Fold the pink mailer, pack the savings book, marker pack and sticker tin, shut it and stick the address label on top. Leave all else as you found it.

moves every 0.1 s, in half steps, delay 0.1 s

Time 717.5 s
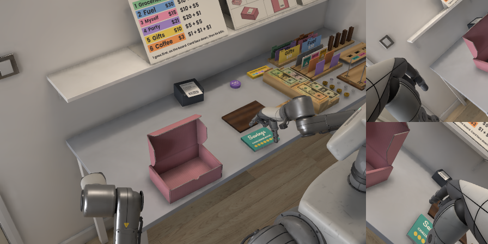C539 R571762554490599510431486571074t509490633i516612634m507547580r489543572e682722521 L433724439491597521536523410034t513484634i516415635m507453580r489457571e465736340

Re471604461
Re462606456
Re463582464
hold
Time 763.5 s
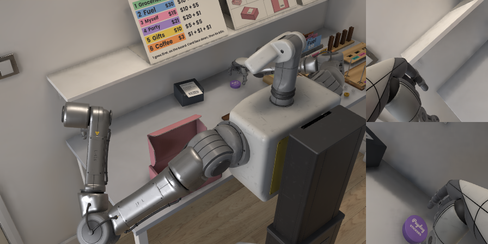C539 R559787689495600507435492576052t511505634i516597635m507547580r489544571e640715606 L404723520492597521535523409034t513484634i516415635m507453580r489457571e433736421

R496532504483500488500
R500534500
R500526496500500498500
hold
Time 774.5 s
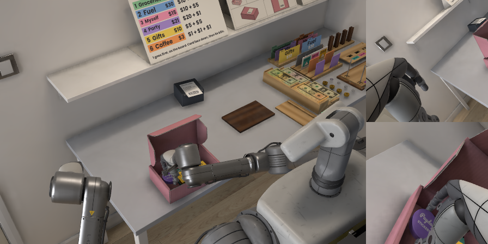C539 R478782514498600503451496587035t513514634i517582635m507549568r489546561e578748501 L416724450493597522529523407034t513484634i516415635m507453580r489457571e439736349

R504552500496500500500t499518498
R504532500t499518497
R502524498t499518497
R502520498t499518497
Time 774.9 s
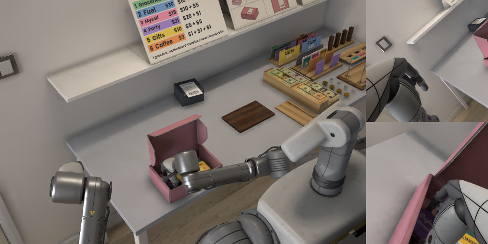C539 R478792513499600501451498587035t513514634i517582635m507549568r489546561e579751499 L416724450493597522529523407034t513484634i516415635m507453580r489457571e439736349

R502510498t499518498
Rt499518498
Rt499518498
Rt499518497
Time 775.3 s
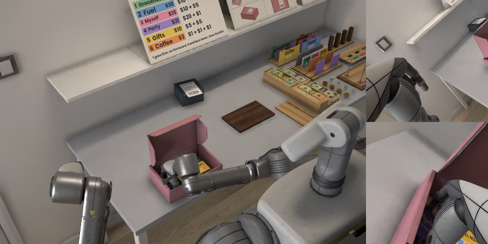C539 R478792513499600501451498587035t513514634i517582635m507549568r489546561e580751498 L416724450493597522529523407034t513484634i516415635m507453580r489457571e439736349

Rt499513499i501488499
Rt500504500i500497500
Rt500499500i500501500
hold
Rt500499500
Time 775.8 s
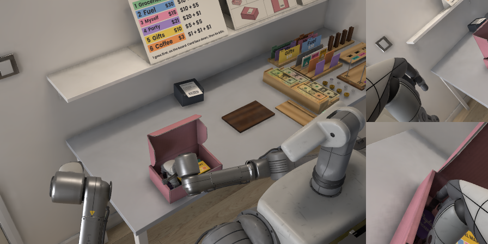C539 R478792513499600501451498587038t512513634i517584635m507549568r489546561e580751498 L416724450493597522529523407034t513484634i516415635m507453580r489457571e439736349

Rt500499500i500501500
Rt499497500i500503500
Rt499494500i500509500m500499504r500499503
Rt499495500m500499506r500499506
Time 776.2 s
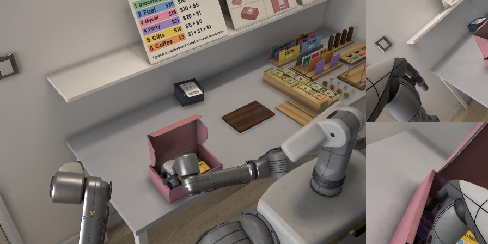C539 R478792513499600502451498587043t512510634i517588635m507549568r489546561e580751498 L416724450493597522529523407034t513484634i516415635m507453580r489457571e439736349

Rt500498500i500505500m500500506r500499506
Rt500502500m500500507r500499506
Rm500500506r500499505
Rm500499505r500499504
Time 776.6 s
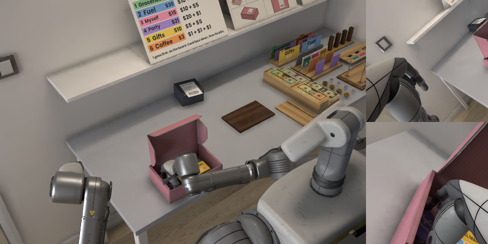C539 R478792513499600502451498587046t512508634i516593635m507548576r489545568e580751498 L416724450493597522529523407034t513484634i516415635m507453580r489457571e439736349

hold
hold
R504468500m500500501
R506434501502500500500e490478517
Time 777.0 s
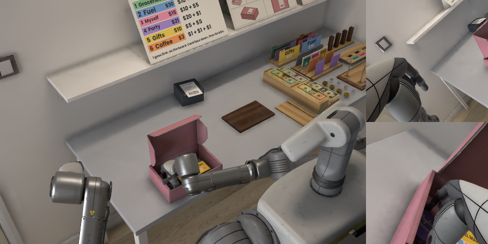C539 R478792513499600501451498587045t512509634i516593635m507547580r489544571e580751498 L416724450493597522529523407034t513484634i516415635m507453580r489457571e439736349

R509406495508500503500e490472523
R517402488512500505500e498476522
R547424492512500505500
R580456503508500505500
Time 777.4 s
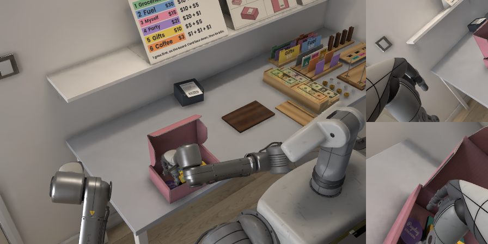C539 R480774512496600508451491587045t512509634i516593635m507547580r489544571e582747503 L416724450493597522529523407034t513484634i516415635m507453580r489457571e439736349

R603476512504500502500
R611482516504500500500i500498500e592514527
R611484520504498500500t501503500i500495500e598506527
R608482526502496500500t501507500i500492500e602500526
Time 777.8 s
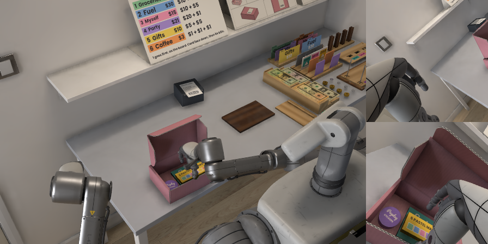C539 R501768515493599512451486586044t512509634i517592635m507547580r489544571e601751508 L416724450493597522529523407034t513484634i516415635m507453580r489457571e439737349

R601474541500486498500t502510500i500490500e608484532
R591468557500476498500t502509500i500495500e615464537
R586462564498472498500i500495500e621450537
R586460566498472500500t500504500i501491499m500500499r500500499e622442529
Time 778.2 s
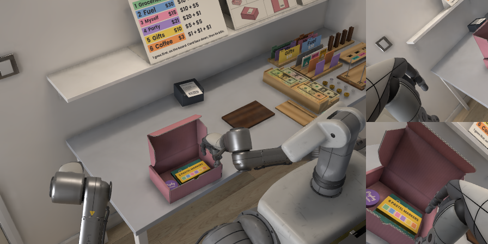C539 R520763524492599512441486579030t513519634i517583635m507547580r489544571e625744515 L416724450493597522529523407034t513484634i516415635m507453580r489457571e439736349

R586460564500470500500t500496500i500499500m499500500r500499500
R586460564500470500500t500499500i500501500
R584460566500472500500t500501500r500500501
R578462563496474502500i499501500
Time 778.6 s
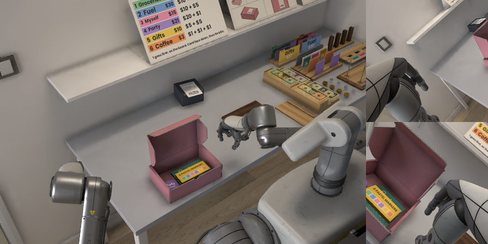C539 R538755538490599510425486565029t513519634i517580635m506547580r489543571e651730518 L416724450493597522529523407034t513484634i516415635m507453580r489457571e439737349

R544470550486490505500
R505478535475506510500
R479484528469514511500
R476486526467516509500
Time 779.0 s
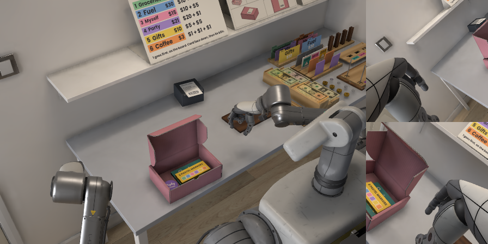C539 R543749548484599494424492564027t514521634i516581635m506547580r489544572e656723519 L416724450493597522529523407034t513484634i516415635m507453580r489457571e439736349

R476486524467518509500
R478486524467518511500 L508500503t500501500i500498500
R478486524469518511500 L534516523502496500500
R478488524469516509500 L562534548502490500500i500499500
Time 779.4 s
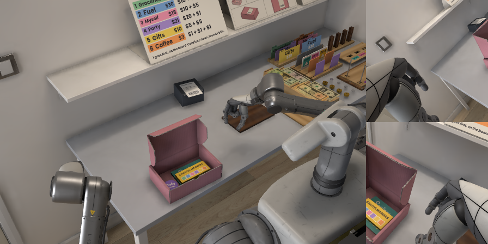C539 R538746552477594475432502573027t514521634i516581635m506547580r489544572e650723522 L417724451493597522529523407035t513484634i516414635m507453580r489457571e440738351

R478488524469516509500 L577544561502488502500
R478488524467518511500 L581544562504490502500e522552562
R480488522467518511500 L581546560504490502500
R478488522469516509500 L579544560504490500500
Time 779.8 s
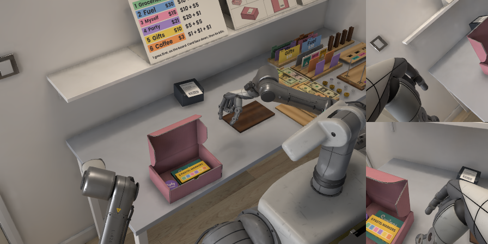C539 R532744557465582455441518579027t514521634i516581635m506547580r489544572e644723524 L435735465490597523537525411035t513485634i516413635m507453580r489457571e444748362

R478488522469516509500 L579544561504490500500
R478488522469518511500 L575544561504488500500
R478490520469518511500 L565542560508488499500
R478490520469518509500 L551538557517488494500
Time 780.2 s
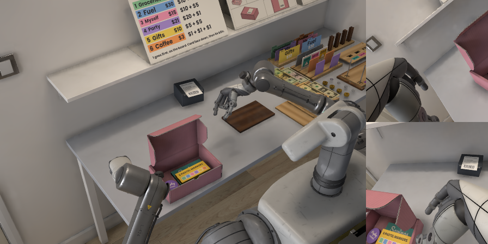C539 R527741561454569444448531580027t514521634i516581635m506547580r489544572e637725525 L448743477488596525544528415035t513485634i516413635m507453580r489457571e452758376

R478490520467516509500 L533534551525488490500
R476488520467516509500 L521530550529488487500
R476488518469518509500 L515528550532488485500
R476490518469518509500 L515530550534488485500
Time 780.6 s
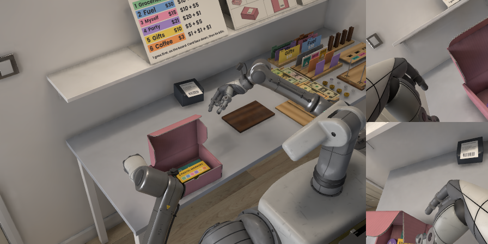C539 R522739565443550435455547576027t514521634i516581635m506547580r489544572e631725526 L455750489493591540554537425035t513485634i516413635m507453580r489457571e466769380

R478490518469518511500 L515530550534488485500
R476490518469518511500 L515532550534486485500
R476490518467518509500 L515532552533486487500
R478490516469516509500 L514530547533486487500
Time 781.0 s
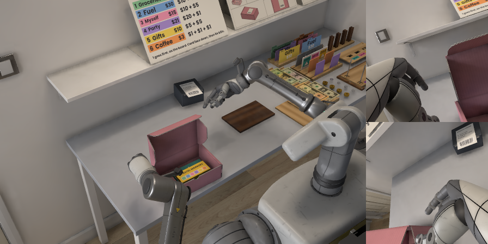C539 R515736570430527434461563567027t514521634i516581635m506547580r489544572e625727526 L459757502498579562566547442035t513485634i516413635m507453580r489457571e484778383

R487494509481510506500 L507518529521492492500
hold
R498496498
hold
